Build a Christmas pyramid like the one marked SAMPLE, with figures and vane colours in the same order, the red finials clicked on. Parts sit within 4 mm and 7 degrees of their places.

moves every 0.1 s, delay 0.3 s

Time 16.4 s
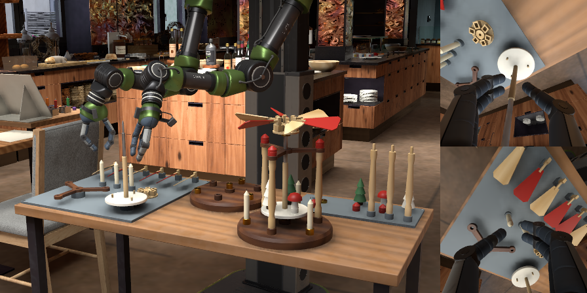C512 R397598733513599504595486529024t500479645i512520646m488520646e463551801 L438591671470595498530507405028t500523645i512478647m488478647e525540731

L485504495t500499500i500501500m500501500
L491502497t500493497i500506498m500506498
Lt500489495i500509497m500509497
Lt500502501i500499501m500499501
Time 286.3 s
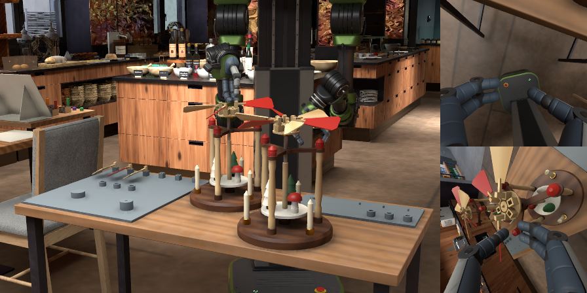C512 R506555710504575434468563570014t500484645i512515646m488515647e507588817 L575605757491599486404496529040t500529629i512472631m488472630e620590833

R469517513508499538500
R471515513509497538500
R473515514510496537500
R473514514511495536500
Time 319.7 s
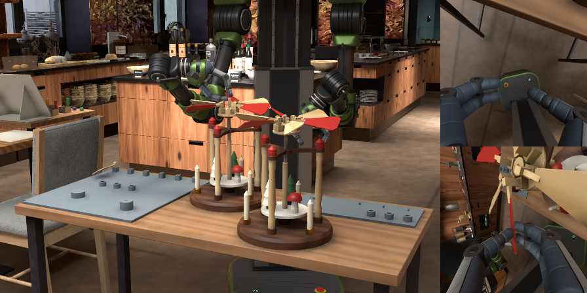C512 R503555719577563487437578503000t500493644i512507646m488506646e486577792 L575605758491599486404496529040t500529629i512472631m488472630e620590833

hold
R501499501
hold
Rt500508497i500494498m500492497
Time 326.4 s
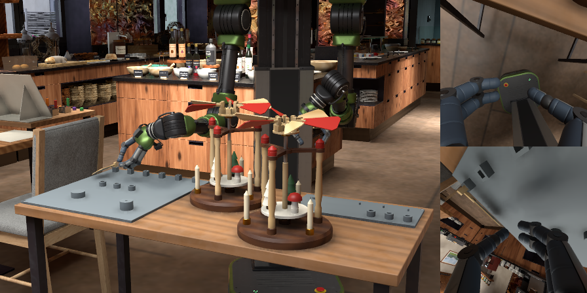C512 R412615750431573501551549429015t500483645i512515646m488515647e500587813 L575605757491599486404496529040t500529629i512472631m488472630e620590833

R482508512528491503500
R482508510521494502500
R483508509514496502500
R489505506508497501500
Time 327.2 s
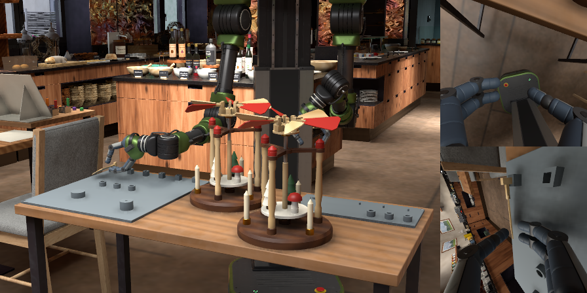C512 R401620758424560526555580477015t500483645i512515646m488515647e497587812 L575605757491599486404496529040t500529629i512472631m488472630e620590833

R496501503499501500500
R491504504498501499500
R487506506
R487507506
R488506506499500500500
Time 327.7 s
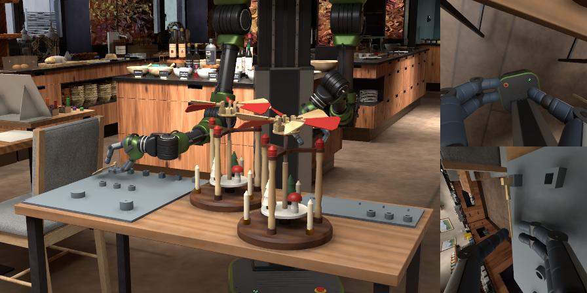C512 R400620759424560526555580477015t500483645i512515646m488515647e497586812 L575605758491599486404496529040t500529629i512472631m488472630e620590833

R490505504
R494503503
R497501502
hold
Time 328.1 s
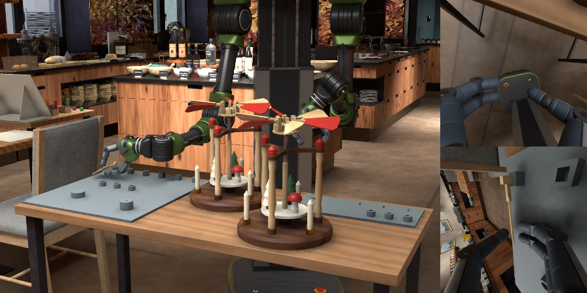C512 R396623760425561526556579476015t500483645i512515646m488515647e495586812 L575605757491599486404496529040t500529629i512472631m488472630e620590833

Rt500504500i500497500m500496500
Ri500496500m500495500
Rt500504500m500495500
Rt500504500i500496500m500494500
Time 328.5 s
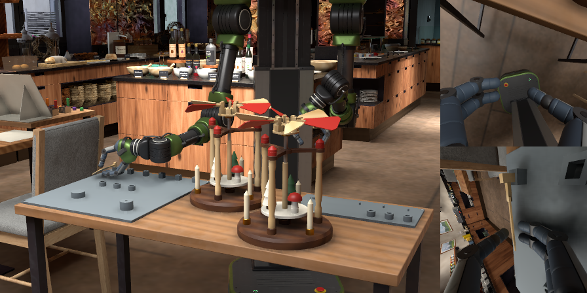C512 R394624761425561526556579476015t500483645i512515646m488515647e495586811 L575605757491599486404496529040t500529629i512472631m488472630e620590833

Rt500504500i500496500m500494500
Rt500504500i500496500m500494499
Rt500504500i500496500
Rt500499500i500496500m500499499
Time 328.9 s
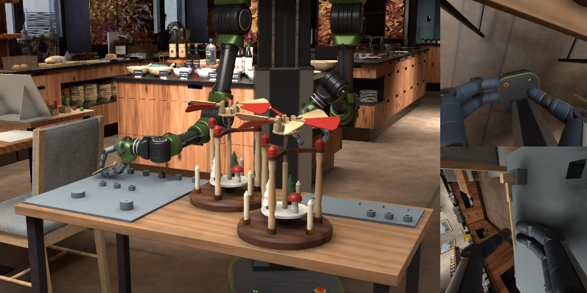C512 R394624761425561526556579476004t500489645i512511646m488509647e495586811 L575605757491599486404496529040t500529629i512472631m488472630e620590833

Rt500501499i500500499m500498499
Rt500508496i500496498m500493497
Rt500516493i500491496m500488495
Rt500519490i500487494m500484492
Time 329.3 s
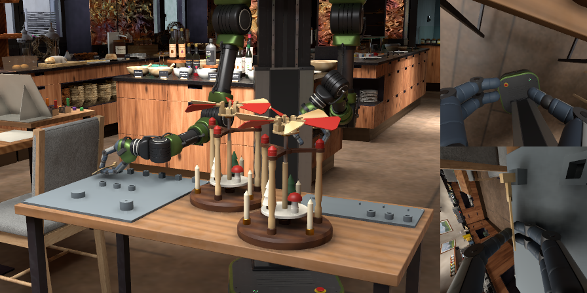C512 R394624761425561526556579476000t500490646i512508647m488507647e495586811 L575605757491599486404496529040t500529629i512472631m488472630e620590833

hold
Rt500517491
hold
hold
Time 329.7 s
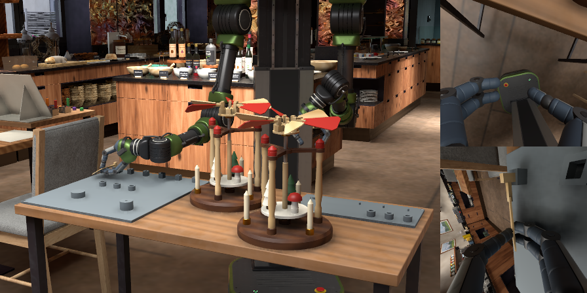C512 R394624761425561526556579476000t500492644i512507646m488506647e495586811 L575605757491599486404496529040t500529629i512472631m488472630e620590833

R501492501
R501483500
R501469499
R503455496499500500500
R506440492499499499500
R510429488498498499500
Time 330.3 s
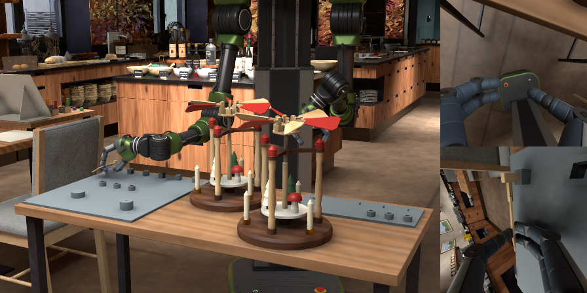C512 R394621761425561526556579476000t500493644i512507646m488506646e495586812 L575605757491599486404496529040t500529629i512472631m488472630e620590833

R515424483498497500500
R520423479498496501500
R525424475499496502500
R529426473499496503500
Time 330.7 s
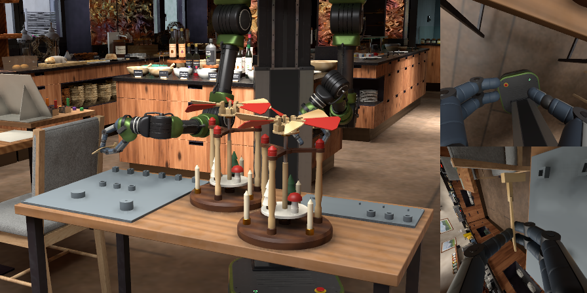C512 R397598756425562523557578475000t500493644i512507646m488506646e496586811 L575605757491599486404496529040t500529629i512472631m488472630e620590833

R534429472498496503500
R538431472497496503500
R543434471497496502500
R547437472497496501500t500516492i500487494
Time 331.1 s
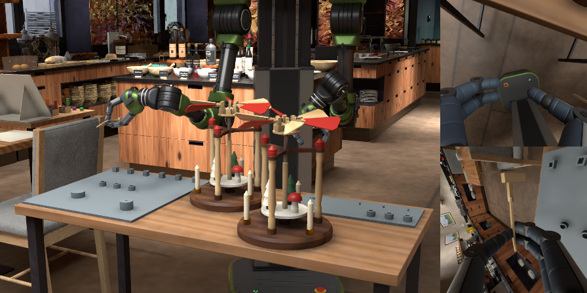C512 R404576749423561519556579476000t500493644i512507646m488506646e496585807 L575605757491599486404496529040t500529629i512472631m488472630e620590833

R552441471497495501500
R557446470497494500500
R561452469498493499500
R565457468498493499500
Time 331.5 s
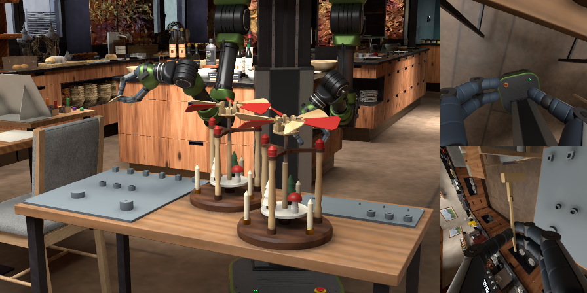C512 R420552737421560512556579477000t500493644i512507646m488506646e497581795 L575605757491599486404496529040t500529629i512472631m488472630e620590833

R568463468499492499500
R570468468499492498500
R572474467499492498500
R572478466500493498500
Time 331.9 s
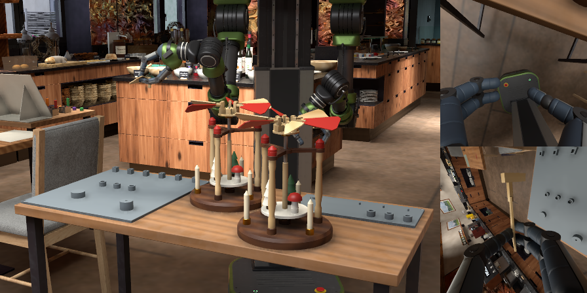C512 R438539727420560505558579479000t500493644i512507646m488506646e502577786 L575605757491599486404496529040t500529629i512472631m488472630e620590833

R572484463501493498500
R570489459503494498500
R566499453504496499500
R561507447505499500500
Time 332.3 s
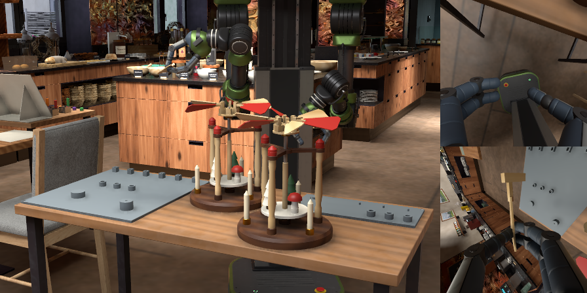C512 R462531715421562498561578484000t500493644i512507646m488506646e512571776 L575605757491599486404496529040t500529629i512472631m488472630e620590834

R554517443506500501500
R548523441506500502500
R543527441504499502500
R540528442501497501500
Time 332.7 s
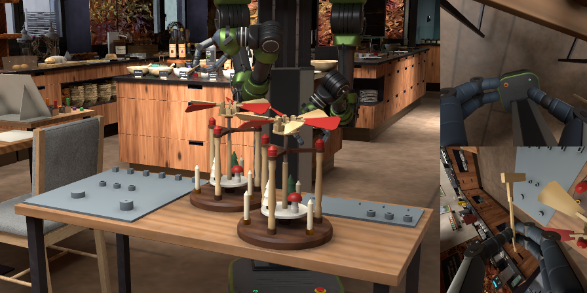C512 R484531699422562498562578490000t500493644i512507646m488506646e523562768 L575605758491599486404496529040t500529629i512472631m488472630e620590834

R535529448498495499500
R529530456497494498500
R520529470497494498500
R512525483497496498500
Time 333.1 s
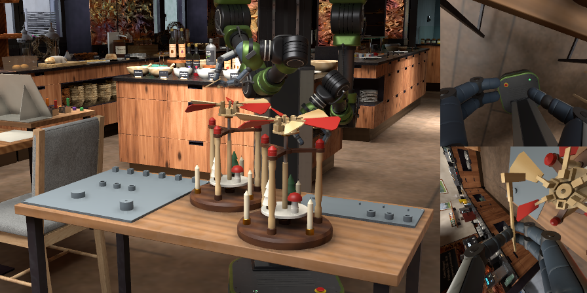C512 R498539679420560500560580494000t500493644i512507646m488506646e531549758 L575605757491599486404496529040t500529629i512472631m488472630e620590834

R505517493
hold
hold
hold
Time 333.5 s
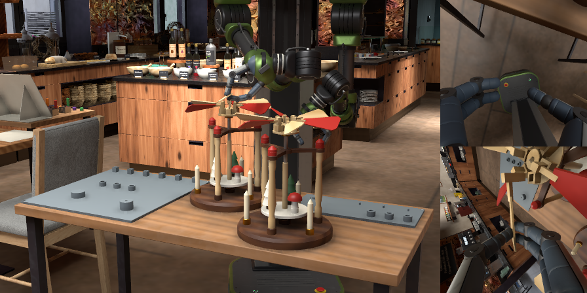C512 R505549669421561495561579495000t500493644i512507646m488506646e535539753 L576605757491599486404496529040t500529629i512472631m488472630e620590834

hold
hold
hold
R498500502t500515493m500484492
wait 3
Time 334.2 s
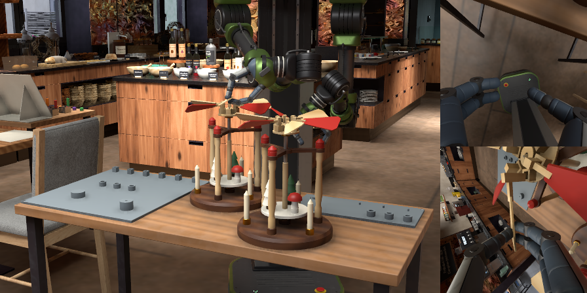C512 R506550668421562494562578495000t500492644i512507646m488506646e535539753 L575605757491599486404495529040t500529629i512472631m488472630e620590834

R499500503501499500500
R499501504501498500500
R499502504
R499503503
R499503501
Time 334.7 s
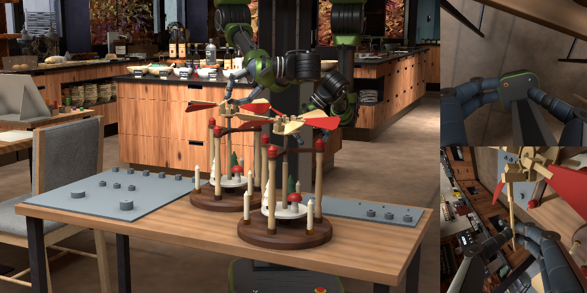C512 R505550668421562494562578495000t500492645i512507646m488506646e535540753 L575605757491599486404496529040t500529629i512472631m488472630e620590834

R500505501
R500507501
R500507501
R500507501
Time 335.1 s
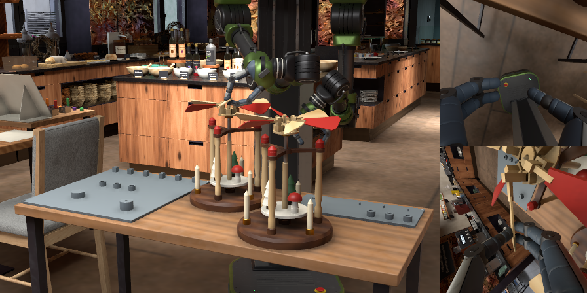C512 R505552669422562493562579497000t500492645i512507646m488506646e534542754 L575605758491599486404496529040t500529629i512472631m488472630e620590834

R500507502
R502505502500497500500
R505503502500494500500
R509501503500489500500
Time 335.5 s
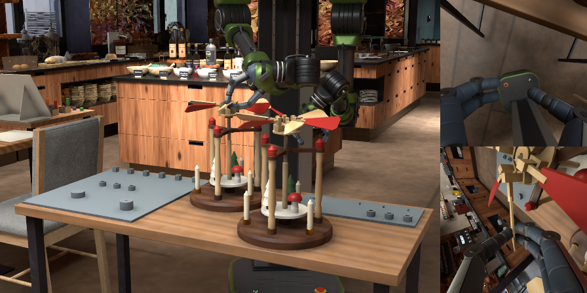C512 R505554669421562493562579497000t500492645i512507646m488506646e534542754 L575605757491599486404496529040t500529629i512472631m488472630e620590834

R512500505500485500500
R512500505500485500500
R509500505500488500500
R505500503
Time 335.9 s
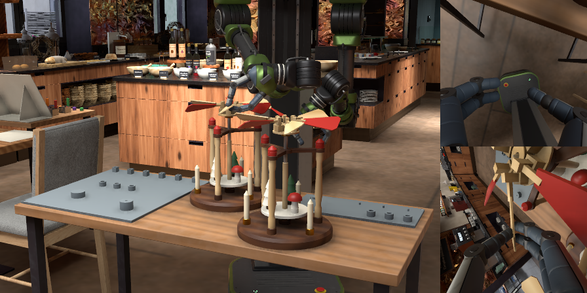C512 R507555669422562488562578501000t500492645i512507646m488506646e535546757 L575605757491599486404495529040t500529629i512472631m488472630e620590834

hold
R501500501
hold
hold
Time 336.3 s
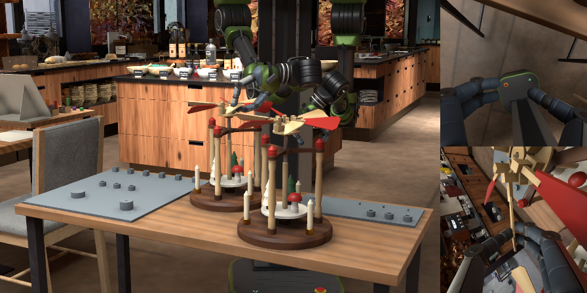C512 R510556669425562477561578510000t500492645i512506646m488506646e535554763 L575605758491599486404495529040t500529629i512472631m488472630e620590834

hold
R500499502t500508497i500493497m500492497
Rt500500499i500499500m500499500
R501498502t500499500i500502500m500502500
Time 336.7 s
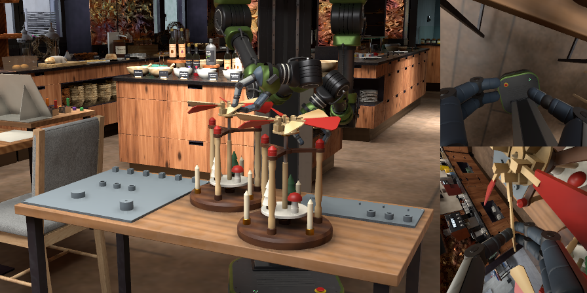C512 R510556669425562477561578510000t500492645i512506646m488506646e535554764 L575605757491599486404495529040t500529629i512472631m488472630e620590834

Rt500498500i500503500m500503500
R501498502t500497500i500504500m500504500
R502498502t500494500i500506500m500508500
R506495503
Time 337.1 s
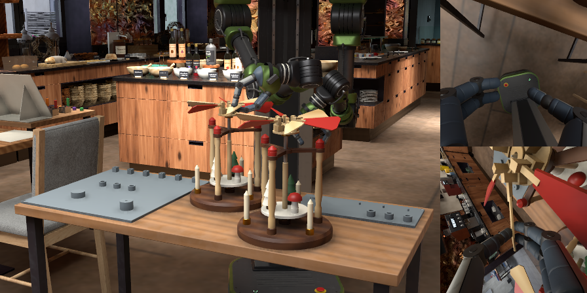C512 R511556670425562477561578510000t500490645i512508646m488507647e535554764 L575605757491599486404496529040t500529629i512472631m488472630e620590834

R513490504m500505500
R522482503
R530474500t500495501i500505501m500504500
R533463487t500487501i500513501m500512500
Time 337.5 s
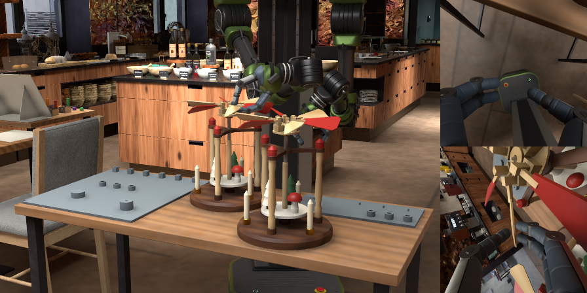C512 R512555670425562477561578510012t500485645i512514646m488514647e536554764 L575605757491599486404496529040t500529629i512472631m488472630e620590834

R532453474t500482501i500518501m500517500
R527444466t500486500i500515500
R522440466
R516441473
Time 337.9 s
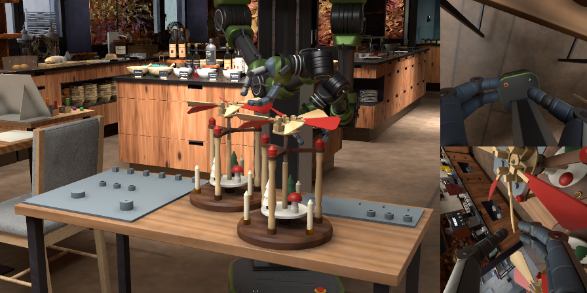C512 R522546668425562477561578510027t500477646i512521647m488521647e542543758 L575605758491599486404496529040t500529629i512472631m488472630e620590834

R512446480
R508457488
R505468494
R502481498
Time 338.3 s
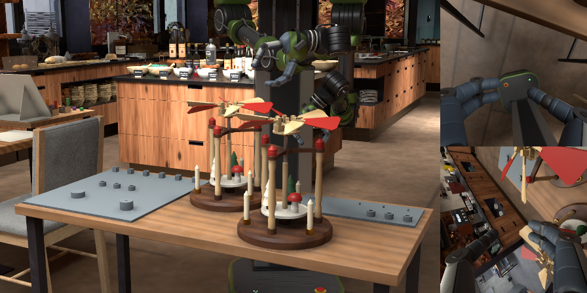C512 R529530657424562478561579510049t500466646i512533647m488532647e547523750 L576605757491599486404496529040t500529629i512472631m488472630e620590834

hold
hold
hold
R498499503
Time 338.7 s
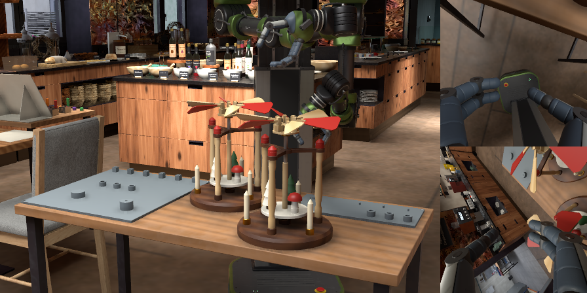C512 R531518654425562477561579510050t500466646i512533647m488533647e548505747 L576605758491599486404496529040t500529629i512472631m488472630e620590834

hold
hold
hold
hold
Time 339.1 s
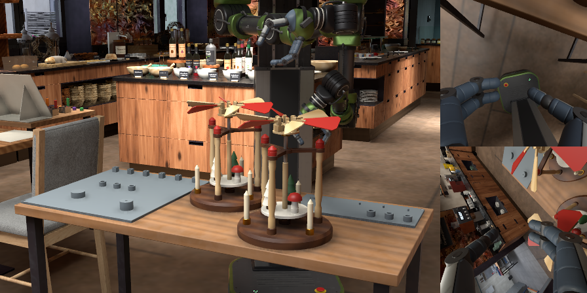C512 R531517653425562477561578510050t500466646i512533647m488533647e549503747 L576605757491599486404495529040t500529629i512472631m488472630e620590834

hold
hold
R498500504
hold
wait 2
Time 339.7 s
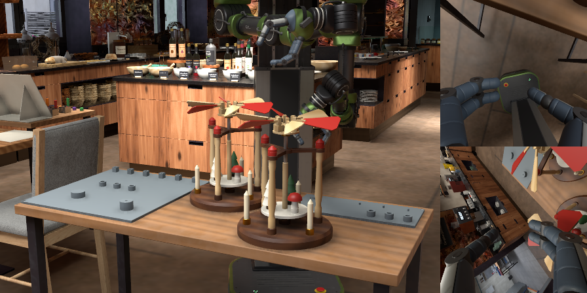C512 R531517654425562477561578510050t500466646i512533647m488533647e548504747 L576605757491599486404495529040t500529629i512472631m488472630e620590834

hold
hold
hold
hold
